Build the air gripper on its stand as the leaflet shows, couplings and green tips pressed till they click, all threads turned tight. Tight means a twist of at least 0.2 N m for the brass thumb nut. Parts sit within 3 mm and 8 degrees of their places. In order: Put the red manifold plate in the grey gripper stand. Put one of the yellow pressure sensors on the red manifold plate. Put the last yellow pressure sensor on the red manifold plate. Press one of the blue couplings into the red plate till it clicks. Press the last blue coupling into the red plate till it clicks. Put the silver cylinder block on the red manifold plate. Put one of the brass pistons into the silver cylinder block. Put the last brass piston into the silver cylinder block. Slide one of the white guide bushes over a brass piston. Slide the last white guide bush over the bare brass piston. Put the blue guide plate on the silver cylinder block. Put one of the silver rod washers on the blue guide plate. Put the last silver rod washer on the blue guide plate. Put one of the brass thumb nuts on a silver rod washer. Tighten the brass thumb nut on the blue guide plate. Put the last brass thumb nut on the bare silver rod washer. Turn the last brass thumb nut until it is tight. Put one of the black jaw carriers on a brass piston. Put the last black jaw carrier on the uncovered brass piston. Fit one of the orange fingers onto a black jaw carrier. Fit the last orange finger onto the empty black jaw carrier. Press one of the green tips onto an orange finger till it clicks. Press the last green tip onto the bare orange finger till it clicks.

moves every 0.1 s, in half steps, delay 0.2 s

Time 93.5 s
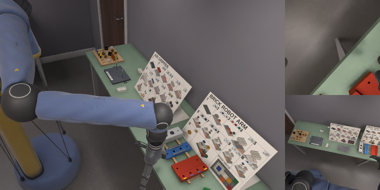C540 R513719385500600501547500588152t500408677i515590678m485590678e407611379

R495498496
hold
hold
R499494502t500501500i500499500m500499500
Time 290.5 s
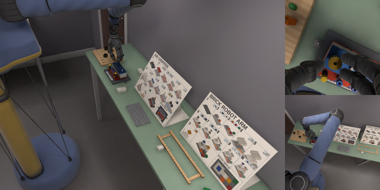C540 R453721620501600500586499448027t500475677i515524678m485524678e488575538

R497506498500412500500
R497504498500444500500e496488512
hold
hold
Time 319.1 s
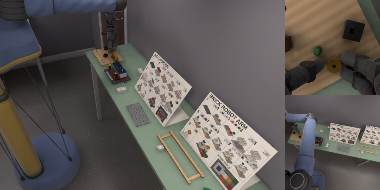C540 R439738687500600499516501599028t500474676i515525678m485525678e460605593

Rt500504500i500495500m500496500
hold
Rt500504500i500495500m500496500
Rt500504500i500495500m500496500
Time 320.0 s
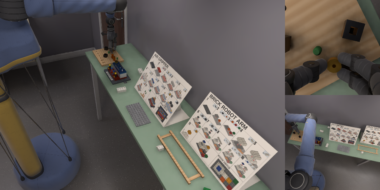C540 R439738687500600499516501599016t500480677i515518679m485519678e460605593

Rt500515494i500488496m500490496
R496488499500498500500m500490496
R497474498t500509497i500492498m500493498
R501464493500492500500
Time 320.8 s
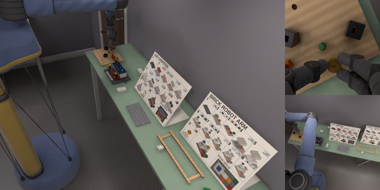C540 R440731684500600500505500600014t500481676i515517678m485518678e464598589

R513474444499418502500t500511496i500491497m500491497e525448469
R514472443497412500500t500513495i500489496m500490497
R514478440498410499500
R514478443498410499500e522450466
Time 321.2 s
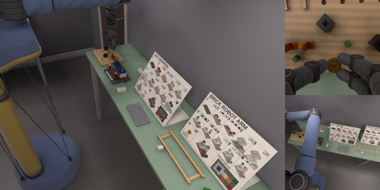C540 R443726673501600500450500587014t500481676i515517678m485518678e470585581

R514480440497410500500m500490496e515446471
R514480440497410500500e513446470
R515482438497410500500e513450467
R516480441498410499500e511452470
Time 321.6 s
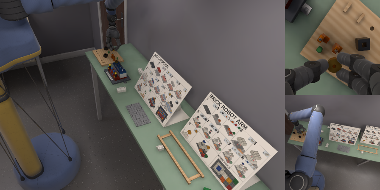C540 R447722660501600500406501535013t500481676i515517678m485518678e475573573

R514484440497408500500e510450467
R515486438497410500500e507456472
R514486437497408500500e506454469
R514484440498410499500e504456472
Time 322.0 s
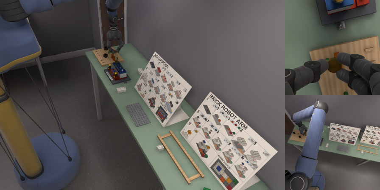C540 R451719646501600500406501467013t500481676i515517678m485518678e477561566

R515486438498410499500e503456470
R514488440497410500500e502456471
R514488440497410500500e500460474
R514488440497410500500e500462474
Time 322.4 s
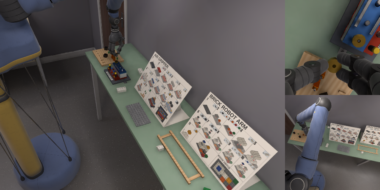C540 R455716632502600500449501414013t500481676i515517678m485518678e477551559

R514490440497412500500e503470470
R516490441498412499500e512486456
R514492440498414499500e520502442
R515494438497416500500e525512433
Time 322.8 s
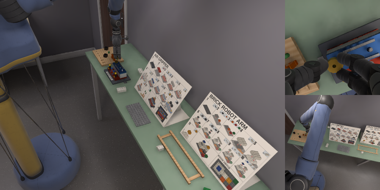C540 R458715619502600500514500401013t500481676i515517678m485518678e478543552

R514496443497416500500e525516433
R513498444497416498500e521516438
R512500446497418498500e519516441
R511502450497420500500e519522436
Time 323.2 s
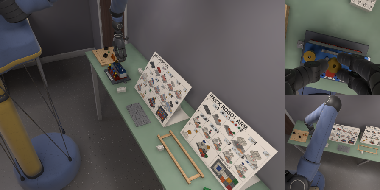C540 R462714606502600500571499430013t500481676i515517678m485518678e483545537

R509506453497428500500e524546427
R508512461497442498500e527564424
R506514477498460499500e522564436
R501512488498476499500e515552458
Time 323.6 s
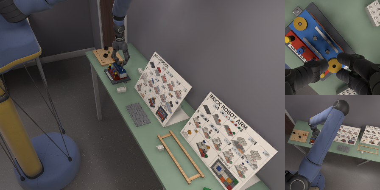C540 R465716595502600500598498480013t500481676i515517678m485518678e488553522

R498506496498488499500e508530481
Rt500511496i500491497m500492497
Rt500509496i500492497m500493497
hold
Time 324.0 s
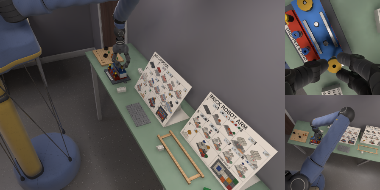C540 R466718593503600500600497496013t500481676i515517678m485518678e490560517

R498498499500500500500
R498502499502496504500t500509497e504516478
R500504500504492508500e507528462
R500502500e506530467
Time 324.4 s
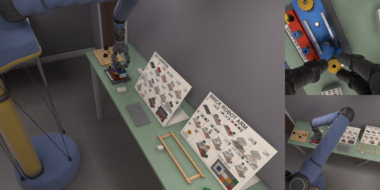C540 R466718593502600500600498497014t500481676i515517678m485518677e490561515

R498502499e504526478
Re504526485
R496500502500500500500e504526485
R496512502e505542481
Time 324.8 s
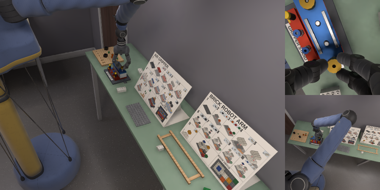C540 R466720593499600501600501500014t500481676i515517678m485518677e491566510

R496522499e505552481
R497516498t500510496e503538487
Rm500493498e501512496
hold
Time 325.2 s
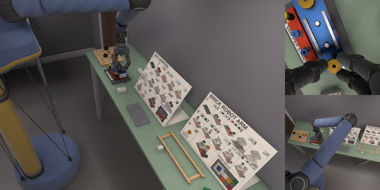C540 R466723593499600501600501500014t500481676i515517678m485518677e492574507

Rt500512495i500492497m500492497
R496498502500506500500i500491497m500491497
R496498502498538499500t500513495i500489497m500490497
R496498502497574498500
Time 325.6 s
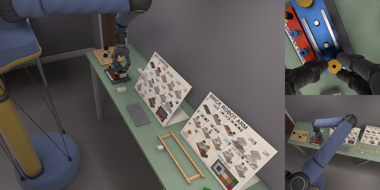C540 R466723593499600501600501499013t500481676i515517678m485518677e492574507

R496498502497590500500
R498498503500596500500i500490496e501524493
R498498503500596500500
R498498503500596500500
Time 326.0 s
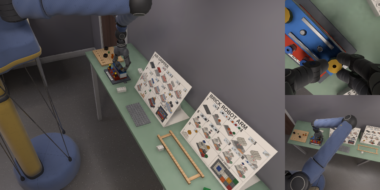C540 R466723593500600500585500447013t500482676i515516678m485518678e492578507

R499498502500596500500
R499498502500596500500
R499498502500596500500e502514491
R499498502500594500500
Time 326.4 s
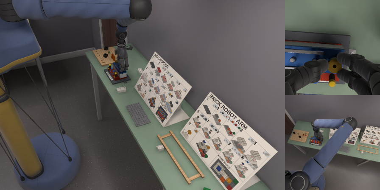C540 R467723593500600500527500404013t500482676i515517678m485518678e492583504

R499498502501596498500
R498498499501596498500e500518484
R498498499500596500500
R498498499500596500500
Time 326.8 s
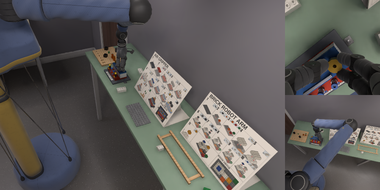C540 R467723593500600500456500410013t500482676i515517678m485518678e492586502

R498498499500596500500e499520489
R498498499500594500500
R497498500501596498500
R497498498501596498500e498516486
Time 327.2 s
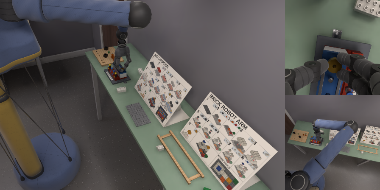C540 R468723593500600499407499462013t500482676i515517678m485518678e492590500

R497498498500596500500
R496498499500596500500
R496498499500596500500e499514489
R496498499500596500500
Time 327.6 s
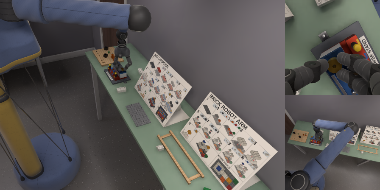C540 R468723592500600500406500534013t500482676i515517678m485518678e491594497

R496498499500596500500
R496498499500596500500e497518490
R496498499500594500500
R494498501500594500500
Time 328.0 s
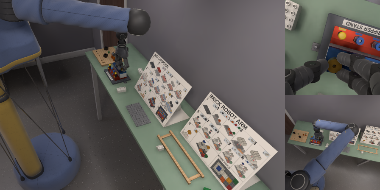C540 R467723592499600500453500588013t500482676i515517678m485518678e491597496

R494498501498596499500e499512494
R494496501498596499500
R494498501500596500500
R494498501500596500500e498514493
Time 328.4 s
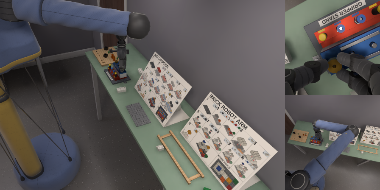C540 R467723592500600500524500597013t500482676i515517678m485518678e491600495

R494496501500596500500
R496498502500576500500m500489496
R497498500500540500500
hold
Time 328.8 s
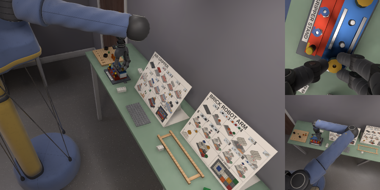C540 R466723592500600500581500558013t500482676i515517678m485518678e490603494

Rt500511495i500491497m500490496
Rt500511496m500491496
Rt500506498i500495498m500495498
Rt500501500i500499500m500499500
Rt500499500i500501500m500501500
Rt500498500i500503500m500503500
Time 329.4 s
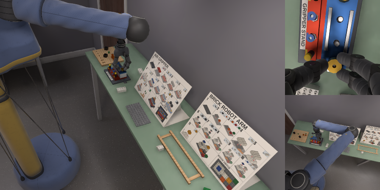C540 R466723592499600500587500550015t500480677i515518678m485519678e490603494

Rt500497500i500504500m500504500
Rt500495500i500506500m500505500
Ri500506500
Ri500506500
hold
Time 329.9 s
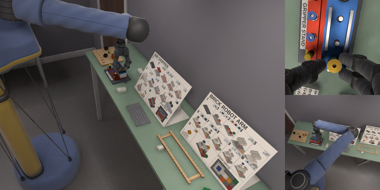C540 R466723592499600500587501550024t500476677i515522678m485523678e490603494

Ri500503500
R497494500500482500500
R497490500500444500500e503482500
R498488499500414500500i500499500
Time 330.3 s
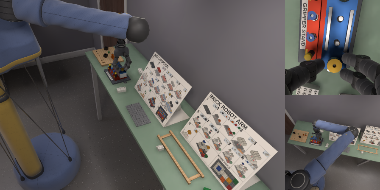C540 R466723592499600500584501554028t500475677i515526678m485524678e490603494

R500488500501406498500i500498500
R500492497500404500500
R501494498498406499500e502486504
R500496500500406500500
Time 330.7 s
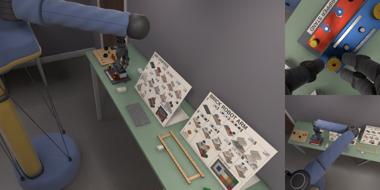C540 R466722592499600500530500595028t500475677i515525678m485524678e491599494

R499496502500404500500e502486501
R499498502500404500500
R500496503500404500500e501488508
R500498503500404500500
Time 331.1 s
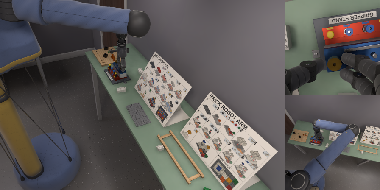C540 R467721592499600500459500591027t500475677i515525678m485524678e491596495

R500496503501404498500e501488506
R498498503501406498500
R496496505500406500500e502482507
R496498502498404499500
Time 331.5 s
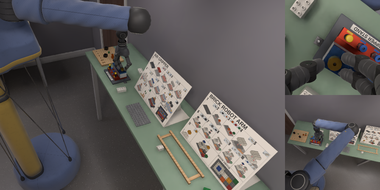C540 R468721593500600500409500541027t500475677i515525678m485524678e491593497

R498496503500404500500
R496496502500406500500
R496496502501406498500e501484506
R495498503500404500500
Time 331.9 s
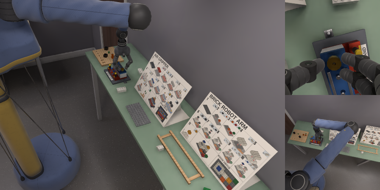C540 R468721593499600500405499469027t500475677i515525678m485524678e492590499

R496496502500404500500
R495496503500404500500e501488506
R494498501500406500500
R494498501500404500500e501480511
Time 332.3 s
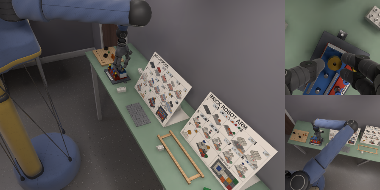C540 R467721594500600500450499414027t500475677i515525678m485524678e492586501

R493496499500406500500
R494494501501404498500
R496496499501406498500
R494498498500404500500e500482510
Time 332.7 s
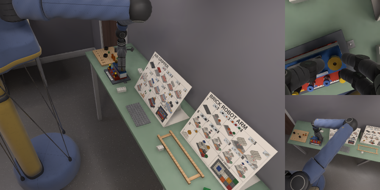C540 R467721594500600500520500402027t500475677i515525678m485524678e492582504

R492498497500404500500
R496498499500404500500
R494502498500404500500e499488512
R496504499500406500500
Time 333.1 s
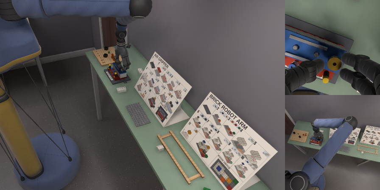C540 R466722593500600500581500441027t500475677i515525678m485524678e492578506

R497506498500408500500
R497504498500440500500
R497500498
hold
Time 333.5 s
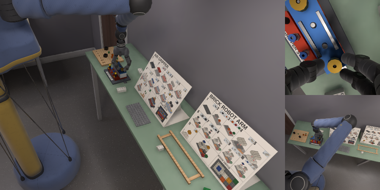C540 R466723593500600500600500498027t500475677i515525678m485524678e492576508

R497496500500500500500
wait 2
R496498499t500503500i500497500m500497500
Rt500505500i500496500m500496500
Ri500496500
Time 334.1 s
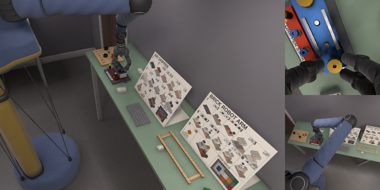C540 R466723593500600500600500500027t500475677i515524678m485524678e492576508

Rt500505500i500496500m500496500
Rt500505500i500496500m500501500
Rt500505500i500501500m500501500
Rt500504498i500497499m500497499
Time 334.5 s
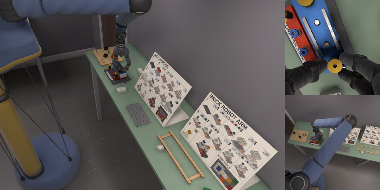C540 R466723593500600500600500500018t500481677i515520678m485521678e492576508

Rt500508496i500493497m500491497
R499498502500504500500t500507497m500492498
R499496502500536500500t500507497i500492498m500493498e500508497
R498496503500574500500t500509497i500493498m500493498
R498496503500594500500t500510496i500492498m500493498e501520493
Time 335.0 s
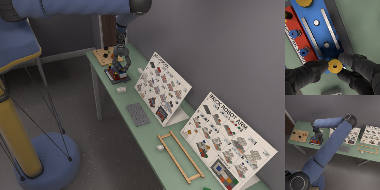C540 R466723593500600500599500488015t500482676i515519677m485519677e492576508

R498496503500596500500t500512495i500491497m500492497
R500496503500594500500i500490496m500491497
R499496502500596500500t500512495
R499496502500596497500e501520493
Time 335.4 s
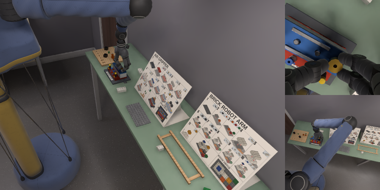C540 R466723593499600500567500426014t500483676i515519678m485518677e492580505

R500496500498596499500
R500496500500594500500e500518487
R500496500500594500500
R498496499500594500500
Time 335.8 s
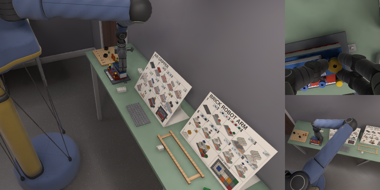C540 R467724594500600500500500400013t500483676i515519677m485518677e492585503

R498496499500594500500e500514487
R498496499500596500500
R497496498498596499500
R497496498498596499500e499518492
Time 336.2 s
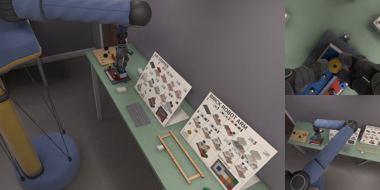C540 R467724593499600500433500425013t500483676i515519677m485518677e492588501

R497496498500596500500
R497496498500594500500
R495494496500594500500e499512489
R495496496500594500500
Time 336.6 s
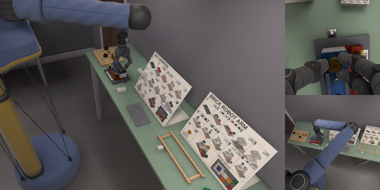C540 R468724593500600500401500489013t500482676i515518677m485518677e491592498

R494496498500594500500
R494494498500596500500e497518490
R494496498500596500500
R493496499500596500500e498516493
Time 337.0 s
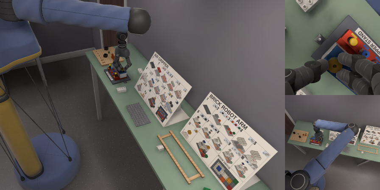C540 R468724592500600500419500558013t500482676i515518677m485518677e491595496

R493494499500596500500
R493494499500596500500e498514493
R493496499500594500500
R493494502500594500500e498512496
